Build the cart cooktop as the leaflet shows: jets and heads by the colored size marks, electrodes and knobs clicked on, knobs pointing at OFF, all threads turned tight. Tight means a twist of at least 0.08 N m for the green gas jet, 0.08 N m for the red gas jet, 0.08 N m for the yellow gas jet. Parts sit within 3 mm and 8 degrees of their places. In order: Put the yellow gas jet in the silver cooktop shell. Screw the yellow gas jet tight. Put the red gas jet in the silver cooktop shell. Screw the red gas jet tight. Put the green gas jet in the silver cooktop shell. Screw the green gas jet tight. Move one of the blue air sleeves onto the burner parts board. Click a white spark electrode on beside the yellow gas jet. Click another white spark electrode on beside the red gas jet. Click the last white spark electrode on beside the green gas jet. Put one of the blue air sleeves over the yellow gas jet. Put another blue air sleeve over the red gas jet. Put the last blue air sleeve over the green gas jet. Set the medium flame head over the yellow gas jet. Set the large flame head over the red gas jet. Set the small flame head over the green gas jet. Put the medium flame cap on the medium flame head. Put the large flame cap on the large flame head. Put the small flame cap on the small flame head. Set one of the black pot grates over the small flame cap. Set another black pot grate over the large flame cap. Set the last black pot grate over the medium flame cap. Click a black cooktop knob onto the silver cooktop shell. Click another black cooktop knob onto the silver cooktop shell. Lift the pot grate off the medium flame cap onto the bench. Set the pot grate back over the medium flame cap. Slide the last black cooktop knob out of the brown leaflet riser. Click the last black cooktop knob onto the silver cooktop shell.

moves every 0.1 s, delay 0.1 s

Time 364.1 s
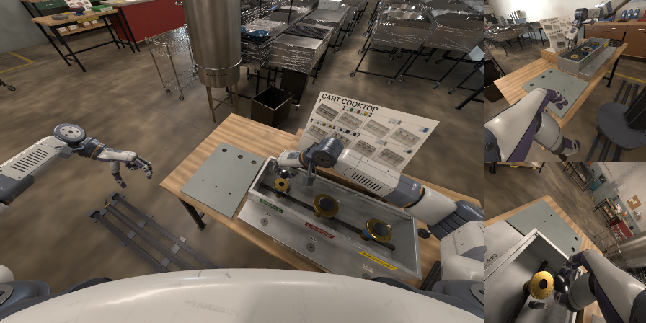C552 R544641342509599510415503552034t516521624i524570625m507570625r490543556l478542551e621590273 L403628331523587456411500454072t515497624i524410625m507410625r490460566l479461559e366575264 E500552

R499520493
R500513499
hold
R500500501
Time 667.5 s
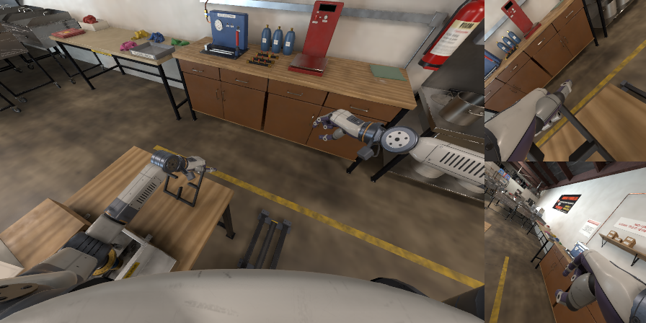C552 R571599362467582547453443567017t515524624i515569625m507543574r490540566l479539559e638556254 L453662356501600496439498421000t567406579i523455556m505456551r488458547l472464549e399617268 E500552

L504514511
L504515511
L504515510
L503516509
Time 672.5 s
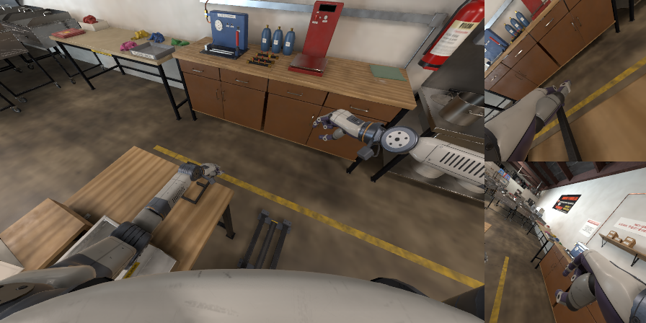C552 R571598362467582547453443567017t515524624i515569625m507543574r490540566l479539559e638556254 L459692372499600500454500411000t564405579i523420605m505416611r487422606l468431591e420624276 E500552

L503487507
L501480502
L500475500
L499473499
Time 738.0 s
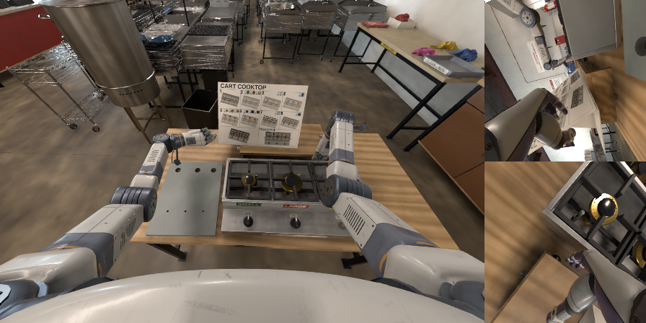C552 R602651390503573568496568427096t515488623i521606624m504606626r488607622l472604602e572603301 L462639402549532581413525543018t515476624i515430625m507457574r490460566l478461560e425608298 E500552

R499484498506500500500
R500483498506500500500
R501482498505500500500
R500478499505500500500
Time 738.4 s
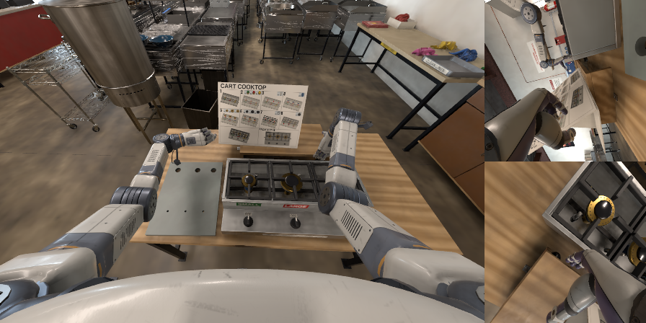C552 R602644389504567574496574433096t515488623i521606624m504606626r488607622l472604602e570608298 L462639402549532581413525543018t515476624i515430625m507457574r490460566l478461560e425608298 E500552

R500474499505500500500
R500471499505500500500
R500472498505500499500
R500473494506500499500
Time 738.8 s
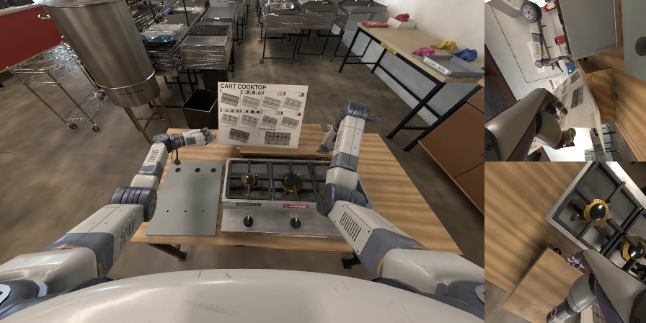C552 R602633389504562578496578438096t515488623i521606624m504606626r488607622l472604602e569609297 L462639402549532581413525543018t515476624i515430625m507457574r490460566l478461560e425608298 E500552

R500475490506500500500e501508492
R500476489506500500500
R500480491506500500500
R499488495504500500500
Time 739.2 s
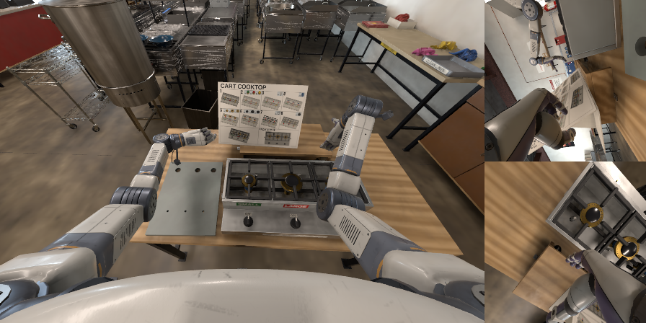C552 R602624385504556583497583444096t515488623i521606624m504606626r488607622l472604602e569611294 L462639402549532581413525543018t515476624i515430625m507457574r490460566l478461560e425608298 E500552

hold
hold
hold
hold
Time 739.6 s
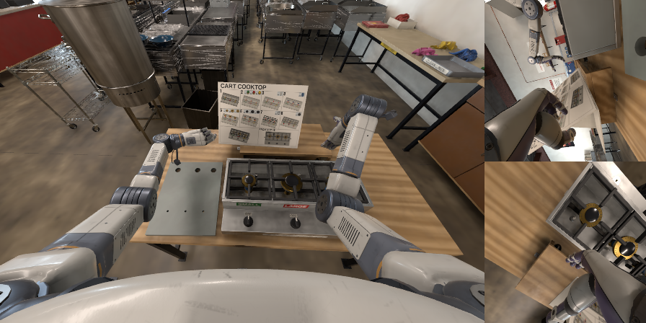C552 R602620384504553585497585447096t515488623i521606624m504606626r488607622l472604602e568612293 L462639402549532581413525543018t515476624i515430625m507457574r490460566l478461560e425608298 E500552

hold
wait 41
R504508504498500500500
R508516507496500500500
R511521510494500500500
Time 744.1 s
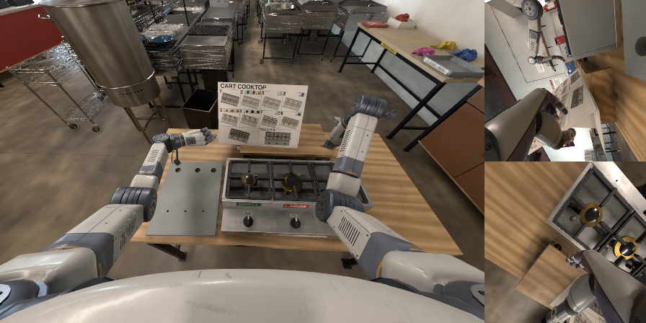C552 R602621384504553585497585447096t515488623i521606624m504606626r488607622l472604602e569612294 L462639402549532581413525543018t515476624i515430625m507457574r490460566l478461560e425608298 E500552

R512523511493500500500
R509525508494500500500
R505527504495500500500
R502528501495500500500
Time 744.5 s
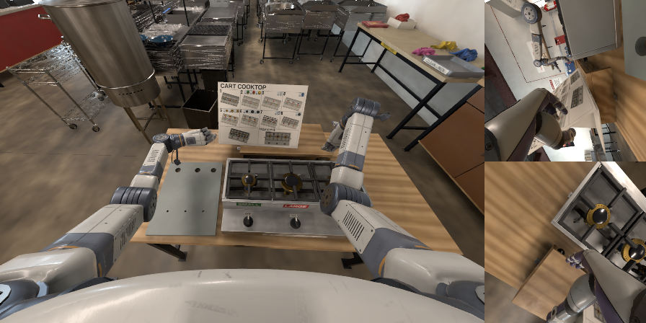C552 R606631388504561579497579439096t515488623i521606624m504606626r488607622l472604602e572608297 L462639402549532581413525543018t515476624i515430625m507457574r490460566l478461560e425608298 E500552

R501527501495500500500
R500524501495500500500
R500522501495500500500
R500518502495500500500
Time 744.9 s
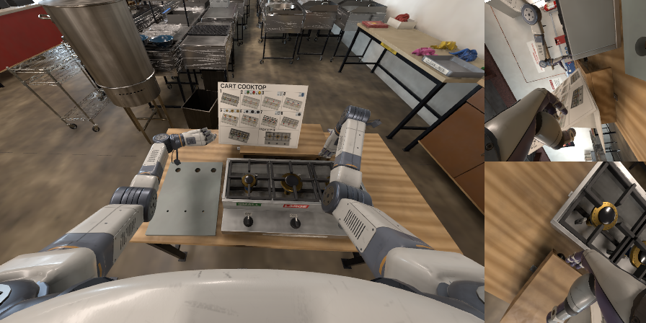C552 R607642389504566575497575434096t515488623i521606624m504606626r488607622l472604602e572607298 L462639402549532581413525543018t515476624i515430625m507457574r490460566l478461560e425608298 E500552

R500516502495500500500
R500515503494501500500
R500515503494501500500
R500515504496500500500
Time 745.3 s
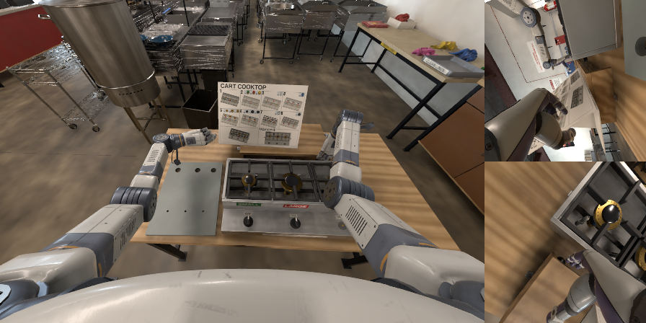C552 R607649389504571570497570429096t515488623i521606624m504606626r488607622l472604602e573603300 L462639402549532581413525543018t515476624i515430625m507457574r490460566l478461560e425608298 E500552

R500516504
R500514505
R500513504
R500508504503500500500
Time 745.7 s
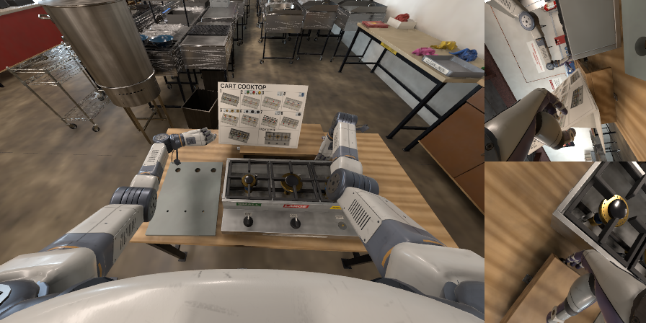C552 R607657391504575567496567426096t515488623i521606624m504606626r488607622l472604602e575599303 L462639402549532581413525543018t515476624i515430625m507457574r490460566l478461560e425608298 E500552

R500505503506500500500
R500503502508500500500
R500502502510500500500
R500501502510500500500
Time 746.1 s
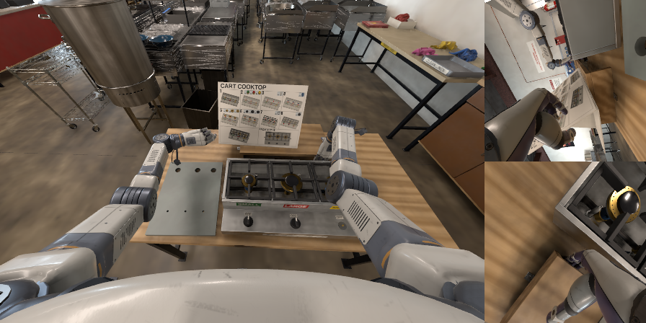C552 R607659393504571570496571429096t515488623i521606624m504606626r488607622l472604602e574602301 L462639402549532581413525543018t515476624i515430625m507457574r490460566l478461560e425608298 E500552

R500501501510500500500
R500500500509500499500
R500500500509500499500e498516485
R500499501510500500500
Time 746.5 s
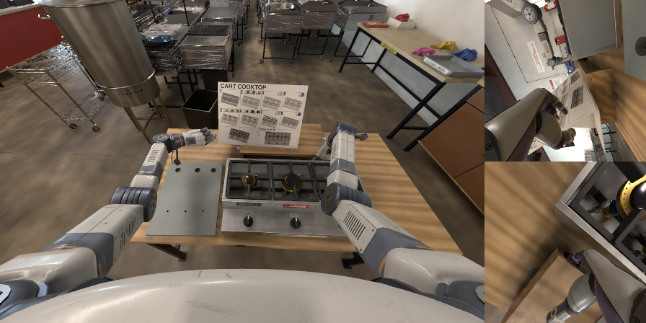C552 R607659394504559580497581441096t515488623i521606624m504606626r488607622l472604602e572609296 L462639402549532581413525543018t515476624i515430625m507457574r490460566l478461560e425608298 E500552

R500500500510500500500
R500500500510500500500
R500500500509500500500
R500500500508500499500
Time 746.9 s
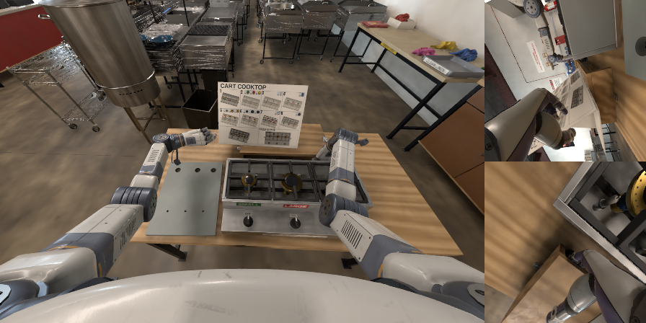C552 R607658394505549587497587451096t515488623i521606624m504606626r488607622l472604602e571615290 L462639402549532581413525543018t515476624i515430625m507457574r490460566l478461560e425608298 E500552

R500500501507500499500
hold
hold
hold
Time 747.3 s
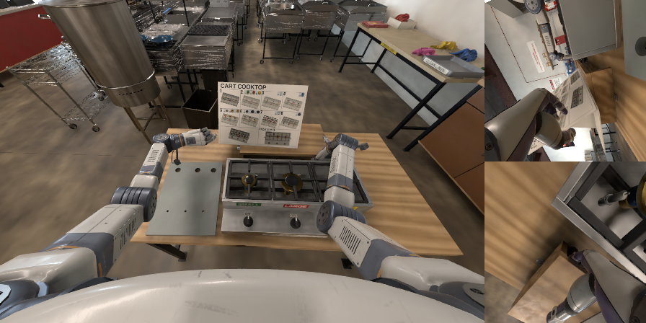C552 R607658395505539592498592461096t515488623i521606624m504606626r488607622l472604602e569618287 L462639402549532581413525543018t515476624i515430625m507457574r490460566l478461560e425608298 E500552

R500500500501500500500
R499501500503500500500
R499501500505499500500
R499501501506499500500
R500501502
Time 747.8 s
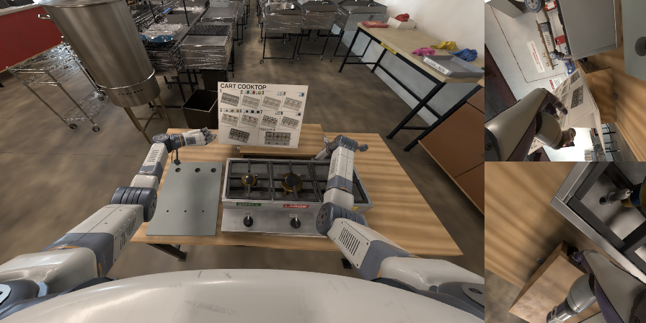C552 R607658395505536593498593464096t515488623i521606624m504606626r488607622l472604602e569619286 L462639402549532581413525543018t515476624i515430625m507457574r490460566l478461560e425608298 E500552

R500502502
R500503502499500500500
R500504501
R500504501498500500500m500502499
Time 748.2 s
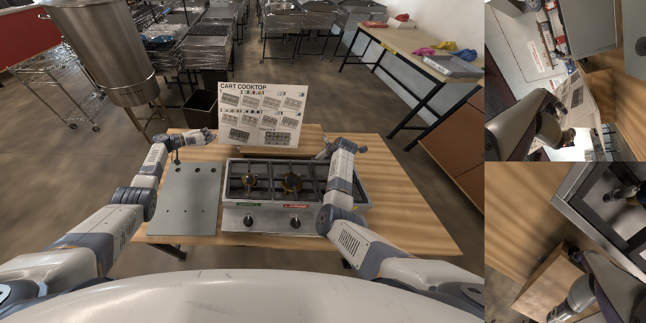C552 R607658396505533594498594467096t515488623i521605624m504605626r488607622l472604602e569619285 L462639402549532581413525543018t515476624i515430625m507457574r490460566l478461560e425608299 E500552

R500504501m501502499
R500500500500500500500m501503499
Ri500503499m501504499
Ri500503499
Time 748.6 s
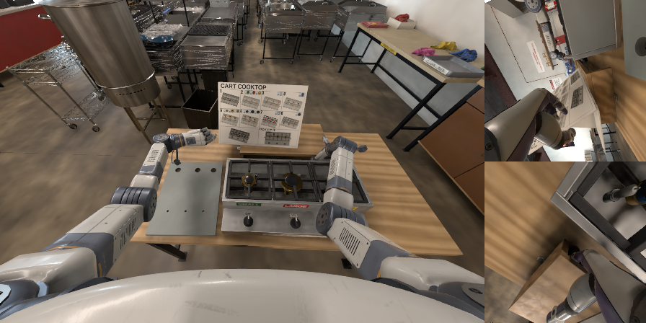C552 R607659396505534594498594466096t515488623i521603625m504604625r488607622l472604602e569619286 L462639402549532581413525543018t515476624i515430625m507457574r490460566l478461560e425608299 E500552

hold
Ri500501500m501503500
Ri500499500
Ri499498500
Ri499498500m500503500
Ri500501500m500504500
Ri500503500
hold
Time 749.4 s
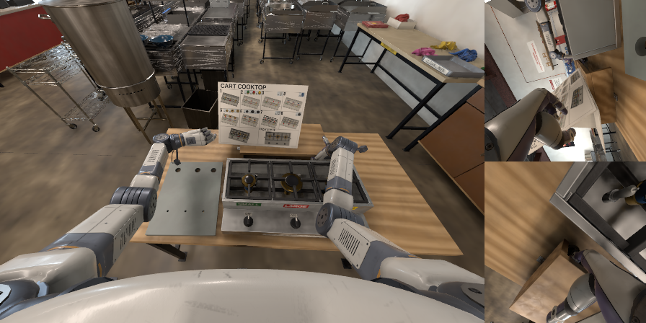C552 R607658395505534594498594466096t515488623i521603624m504606626r488607622l472604602e569619286 L462639402549532581413525543018t515476624i515430625m507457574r490460566l478461560e425608298 E500552

Ri500501500m500504499
hold
Ri500502499
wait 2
Ri501503499m501504499
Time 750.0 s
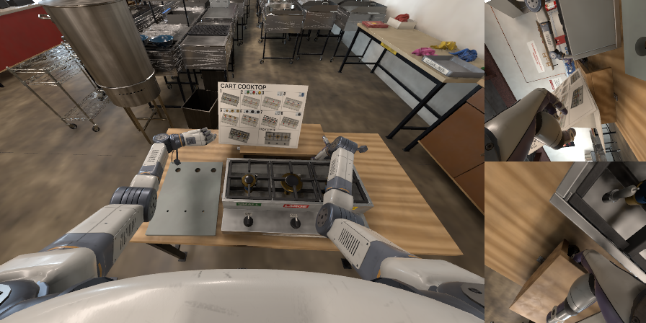C552 R607658395505534594498594466096t515488623i521604625m504606626r488607622l472604602e569619286 L462639402549532581413525543018t515476624i515430625m507457574r490460566l478461560e425608298 E500552

Ri501504499
Ri501505498m500500499
Rm500499500
Rm500498500
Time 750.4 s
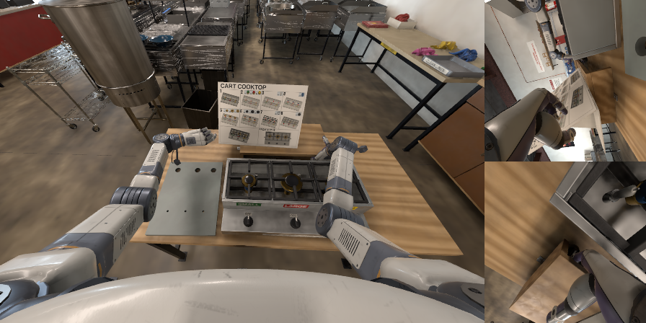C552 R607658395505534594498594466096t515488623i521604625m504609625r488607622l472604602e569619286 L462639402549532581413525543018t515476624i515430625m507457574r490460566l478461560e425608298 E500552

Ri500504499m500498501
hold
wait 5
R501502500498500500500
R501503500496501500500
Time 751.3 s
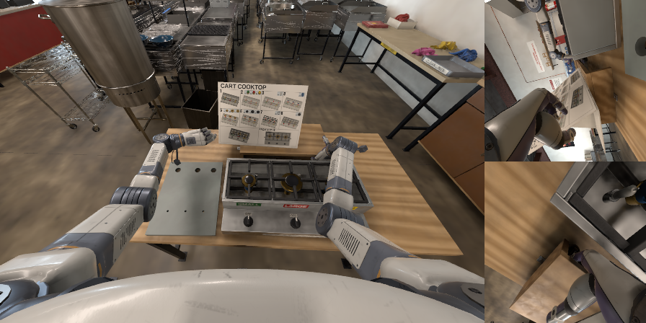C552 R607658396505534594498594466096t515488623i521605624m504607625r488607622l472604602e569619286 L462639402549532581413525543018t515476624i515430625m507457574r490460566l478461560e425608298 E500552

R501503500495501500500i501504498
R500503499494500501500
R500502498494500501500
R500502498494500500500
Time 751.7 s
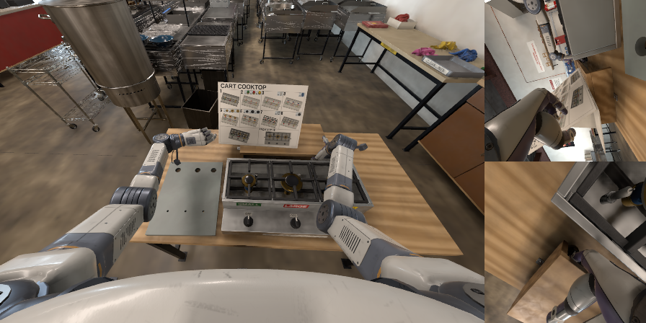C552 R607659396505538592498592462096t515488623i521603625m504607625r488607622l472604602e569617288 L462639402549532581413525543018t515476624i515430625m507457574r490460566l478461560e425608298 E500552

R500503499494500500500i500503499
R500503499494500500500i500501500
R500502499493500501500i499500500
R501502499494500501500i499500500
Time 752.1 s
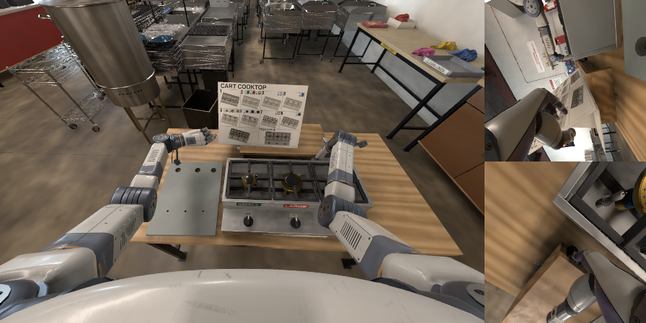C552 R607659395505546589498589454096t515488623i521603624m504607625r488607622l472604602e570615291 L462639402549532581413525543018t515476624i515430625m507457574r490460566l478461560e425608299 E500552

R501502499494500500500i499500500
R500501500494500500500i500499501
R500501500494500500500i500499501
R500501500494500500500
